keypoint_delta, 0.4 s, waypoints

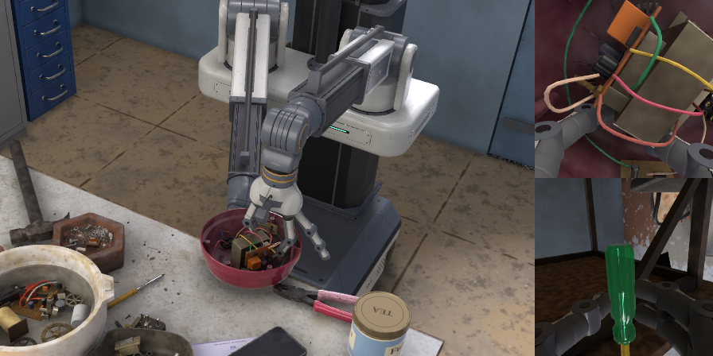R 47 1095 1070, 15 -1 -99, 99 1 15, 15, tips 0 -17 145, 12 15 146, -12 15 146. L 62 948 1071, -4 100 -3, -91 -3 40, 52, tips 0 13 145, 12 -11 146, -12 -102 129. Camera 1753, 4 60 80, 100 -6 0

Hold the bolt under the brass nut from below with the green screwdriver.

R500500500514501502486500497t500522490i500485494m500484494 L500497500495498502503500499t500499500i500492503m500500500
